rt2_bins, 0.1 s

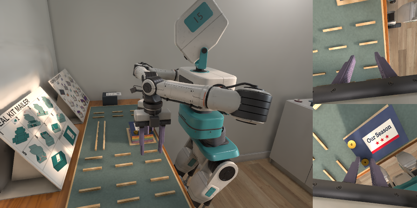R 354 96 73, 0 0 -100, -67 -74 0, 31. L 380 295 91, 1 0 -100, -100 -2 -1, 60. Base. Camera 503 885 505, -21 -91 -35, -98 21 3

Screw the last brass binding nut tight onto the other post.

0 128 128 128 128 128 170 194 128 128 128 128 128 128 135 128 128 128
